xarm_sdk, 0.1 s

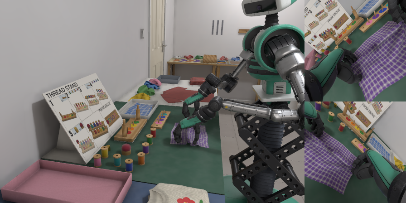R 393 129 46, -1 4 -100, 99 15 -1, 0, tips 16 41 123, 21 56 125, 4 56 125, -12 52 122, -28 54 109. L 393 328 16, 4 -4 -100, -99 15 -4, 51, tips 15 -13 124, 21 -79 125, 4 -79 125, -12 -79 122, -28 -82 110. Base. Camera 331 1307 496, 21 -93 -30, -97 -22 1
right.set_servo_cartesian([392.9, 129.2, 45.8, -179.7, -2.1, 98.5])
right.set_gripper_position(0)
right.move_thumb(15.8, 41.2, 122.7)
right.move_index(20.6, 56.2, 124.8)
right.move_middle(3.9, 55.5, 124.7)
right.move_ring(-12.4, 52.0, 122.0)
right.move_little(-27.6, 53.7, 109.5)
left.set_servo_cartesian([392.8, 327.5, 15.7, -177.6, -1.9, -98.5])
left.set_gripper_position(453)
left.move_thumb(14.8, -12.9, 124.0)
left.move_index(21.3, -78.8, 125.3)
left.move_middle(4.0, -79.3, 125.4)
left.move_ring(-12.2, -79.5, 121.8)
left.move_little(-27.7, -81.5, 109.6)
base.move(0.0, 0.0, 0.0)

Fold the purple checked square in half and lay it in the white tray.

right.set_servo_cartesian([392.8, 129.5, 45.8, -179.7, -2.1, 98.5])
right.move_thumb(16.9, 53.2, 117.7)
right.move_index(20.2, 48.2, 121.8)
right.move_middle(4.1, 52.7, 123.6)
right.move_little(-27.5, 53.6, 109.5)
left.set_servo_cartesian([390.6, 327.5, 14.4, -177.6, -2.0, -98.5])
left.set_gripper_position(520)
left.move_thumb(15.8, -5.9, 125.0)
left.move_index(21.2, -78.9, 125.3)
left.move_middle(4.1, -79.3, 125.4)
left.move_ring(-12.2, -79.7, 121.8)
left.move_little(-27.6, -81.7, 109.6)
base.move(0.0, -0.3, 0.0)
